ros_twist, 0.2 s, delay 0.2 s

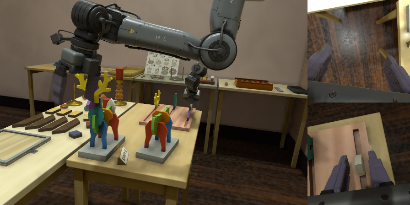R 181 -583 44, 0 -58 -81, -100 0 -1, 36. L 423 400 284, 22 1 -98, -33 -94 -8, 94. Base. Camera 77 986 452, 21 -94 -25, -97 -23 6

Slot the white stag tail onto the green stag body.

right_twist: {linear: {x: 0.000, y: 0.000, z: 0.000}, angular: {x: 0.00, y: 0.00, z: 0.00}}
right_gripper: {position: 0.000}
left_twist: {linear: {x: 0.000, y: 0.000, z: 0.000}, angular: {x: 0.00, y: 0.00, z: 0.00}}
left_gripper: {position: 0.094}
cmd_vel: {linear: {x: 0.000, y: 0.000}, angular: {z: 0.00}}
